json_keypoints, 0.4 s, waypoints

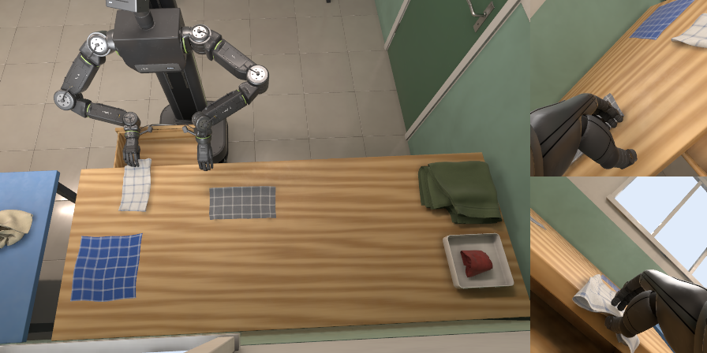R 500 -127 794, 67 3 -74, 74 3 67, 16, tips 13 24 104, 17 53 105, 4 54 105, -11 53 102, -23 55 92. L 546 194 872, 0 0 -100, -100 5 0, 44, tips 13 -11 104, 18 -68 105, 3 -67 105, -10 -68 102, -23 -69 92. Base. Camera 1181 428 2217, -38 2 -92, 5 100 0
{"right": {"points": [420.2, -130.0, 883.7, 486.7, -127.3, 782.2, 513.8, -126.1, 806.5], "thumb": [13.0, 24.5, 104.4], "index": [17.4, 52.9, 105.3], "middle": [3.7, 54.1, 105.3], "ring": [-10.9, 53.3, 102.0], "little": [-23.3, 55.2, 91.8]}, "left": {"points": [545.5, 194.4, 991.7, 513.8, 195.7, 871.6, 577.4, 192.8, 871.7], "thumb": [12.7, -11.2, 104.3], "index": [17.8, -67.5, 105.3], "middle": [3.2, -67.3, 105.4], "ring": [-10.5, -68.1, 102.3], "little": [-23.4, -69.4, 91.6]}, "base": [0.0, 0.0, 0.000]}

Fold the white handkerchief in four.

{"right": {"points": [416.0, -129.5, 880.5, 488.5, -126.7, 784.4, 503.4, -126.0, 797.8], "thumb": [14.1, 39.6, 100.4], "index": [17.4, 45.3, 103.1], "middle": [3.7, 49.3, 104.2], "ring": [-10.9, 48.3, 102.0], "little": [-23.4, 49.2, 91.8]}, "left": {"points": [545.5, 194.5, 991.5, 513.6, 195.9, 871.5, 577.5, 193.0, 871.6], "thumb": [12.8, -11.0, 104.2], "index": [17.8, -67.7, 105.3], "middle": [3.2, -66.9, 105.3], "ring": [-10.4, -68.4, 102.3], "little": [-23.3, -68.7, 91.6]}, "base": [-0.1, 0.0, 0.000]}
